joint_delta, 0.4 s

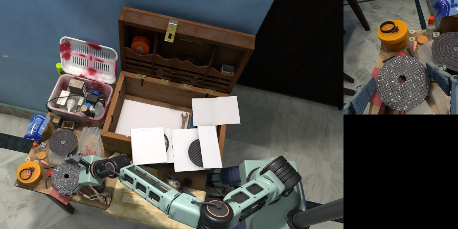R joints 144 -64 115 85 -80 -36 -62, 799 -34 44, 72 -7 -69, -5 -100 5, 109. Torso joints 247. Camera 538 290 1240, -11 -44 -89, -99 2 11

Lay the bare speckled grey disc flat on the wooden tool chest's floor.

R486546450491398457596491
